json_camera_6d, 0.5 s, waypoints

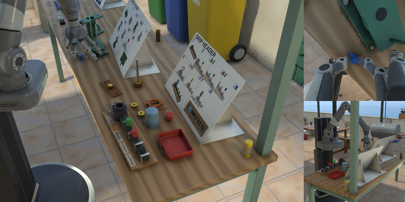R -386 -250 1843, 6 80 59, 97 9 -22, 13, tips 0 -20 175, 30 109 170, 0 17 177, -30 105 172. Base. Camera 942, -1 -80 -60
{"arm": {"position": [-0.386, -0.250, 1.843], "rotation": [0.235, -0.589, 0.773, 0.970, 0.093, -0.225], "gripper": 0.013, "thumb": [0.000, -0.020, 0.175], "index": [0.030, 0.109, 0.170], "middle": [0.000, 0.017, 0.177], "ring": [-0.030, 0.105, 0.172]}, "base": [0.000, 0.000, 0.000]}

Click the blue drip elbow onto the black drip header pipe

{"arm": {"position": [-0.337, -0.241, 1.781], "rotation": [0.142, -0.601, 0.786, 0.988, 0.034, -0.153], "gripper": 0.000, "thumb": [0.000, 0.000, 0.166], "index": [0.030, 0.109, 0.170], "middle": [0.000, -0.012, 0.163], "ring": [-0.030, 0.109, 0.170]}, "base": [0.000, 0.000, 0.000]}
